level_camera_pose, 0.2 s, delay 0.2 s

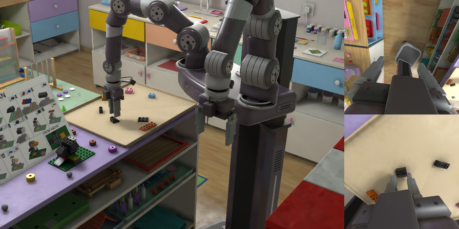R -239 968 1913, 1 100 0, -57 1 82, 30. L 135 702 1250, 0 100 0, -76 0 65, 94. Base. Camera 1777, 1 45 89, 100 -1 0
R440742728501600500443501582030 L534676562500600500424500565094 B500500500

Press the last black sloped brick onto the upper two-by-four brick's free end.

R440743728501600500443501582030
